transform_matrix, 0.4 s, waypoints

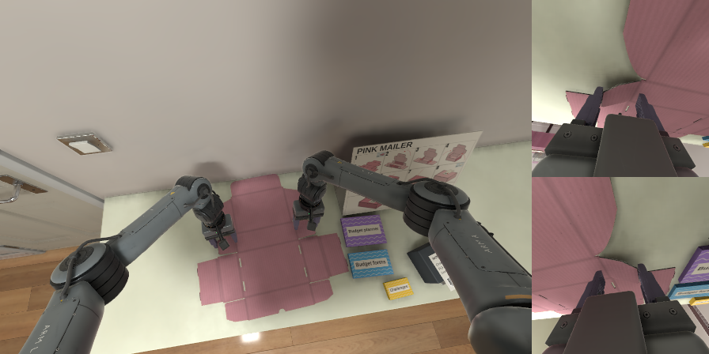R 367 -190 40, -33 5 -94, -6 -100 -3, 61. L 368 102 40, -32 -4 -95, 6 -100 2, 61. Base. Head -12 68. Camera 216 -12 928, 37 -8 -92, -21 -98 0
right matrix: 0.943 -0.065 -0.326 0.367 -0.053 -0.998 0.045 -0.190 -0.328 -0.025 -0.944 0.040; gripper: 0.061
left matrix: 0.944 0.061 -0.324 0.368 0.050 -0.998 -0.041 0.102 -0.326 0.022 -0.945 0.040; gripper: 0.061
base: 0.000 0.000 0.000
head: -0.208 1.179

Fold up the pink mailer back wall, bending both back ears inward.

right matrix: 0.878 -0.039 -0.477 0.369 -0.008 -0.998 0.067 -0.153 -0.479 -0.056 -0.876 0.063; gripper: 0.060
left matrix: 0.880 0.042 -0.473 0.369 0.011 -0.998 -0.068 0.066 -0.475 0.055 -0.878 0.062; gripper: 0.060
